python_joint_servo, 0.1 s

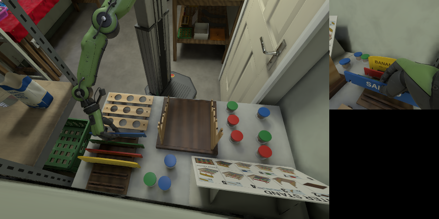R joints -35 62 25 41 126, 156 -756 86, 47 22 -85, 43 -90 1, 1, tips 15 40 124, 24 56 125, 6 56 125, -10 38 59. Torso joints 803. Base. Camera 516 -873 741, -30 43 -85, 87 49 -6
arm.servo_j([-0.604, 1.086, 0.428, 0.709, 2.207])
arm.gripper.move(0.001)
arm.move_thumb(0.015, 0.040, 0.124)
arm.move_index(0.024, 0.056, 0.125)
arm.move_middle(0.006, 0.056, 0.125)
arm.move_ring(-0.010, 0.038, 0.059)
torso.move(0.803)
base.move(0.000, 0.000, 0.000)

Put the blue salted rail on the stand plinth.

arm.servo_j([-0.664, 1.181, 0.517, 0.659, 2.243])
arm.gripper.move(0.000)
arm.move_thumb(0.017, 0.055, 0.118)
arm.move_index(0.022, 0.048, 0.123)
arm.move_middle(0.005, 0.049, 0.121)
